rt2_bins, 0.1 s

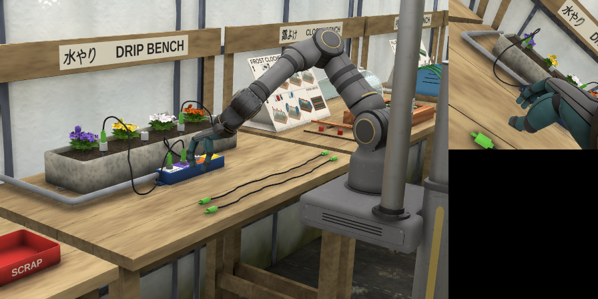R 412 301 95, 9 13 -99, 99 -9 8, 24, tips 13 21 105, 20 58 105, 6 58 105. Base. Camera -608 1555 580, 58 -77 -26, -80 -61 3

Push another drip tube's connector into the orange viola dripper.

0 124 129 125 124 130 131 178 128 128 128 128 128 128 128 128 128 128 128 128
